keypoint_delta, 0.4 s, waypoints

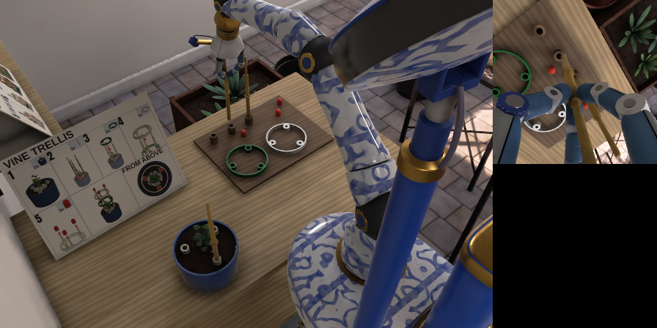R -98 846 1132, -11 98 18, 48 -11 87, 7, tips 0 -12 147, 9 5 147, -10 5 147. Base. Camera 1101, -3 74 67, 100 5 0

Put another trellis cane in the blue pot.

R477470375503500491487502483t500508496i488494493m512494493 B500500500
